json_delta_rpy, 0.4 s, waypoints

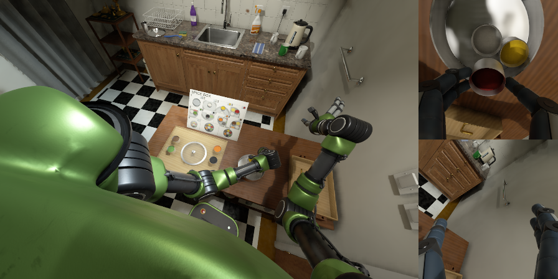R 719 -197 1250, 96 -3 -29, 24 -45 86, 126, tips 0 -75 146, 12 74 147, -12 74 147. L 540 -89 892, 6 -12 -99, 87 48 0, 49, tips 0 33 145, 12 -32 146, -12 -33 147. Base. Camera 95 31 1729, 45 25 -86, 49 -87 0

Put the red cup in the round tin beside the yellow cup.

{"right": {"position": {"x": -0.3, "y": 0.4, "z": 0.3}, "rotation": {"roll": 0.0, "pitch": -0.1, "yaw": 0.0}, "thumb": {"thumb_x": 0.0, "thumb_y": 0.1, "thumb_z": 0.0}, "index": {"index_x": 0.0, "index_y": -0.1, "index_z": 0.0}, "middle": {"middle_x": 0.0, "middle_y": -0.1, "middle_z": 0.0}}, "left": {"position": {"x": 5.1, "y": -6.3, "z": -2.3}, "rotation": {"roll": -0.4, "pitch": -0.2, "yaw": -1.0}, "grip": 0.27, "thumb": {"thumb_x": 0.0, "thumb_y": -8.6, "thumb_z": -1.8}, "index": {"index_x": 0.0, "index_y": 6.9, "index_z": -1.1}, "middle": {"middle_x": 0.0, "middle_y": 6.8, "middle_z": -1.0}}, "base": {"forward": 0.1, "left": 0.0, "turn_left": 0.0}}
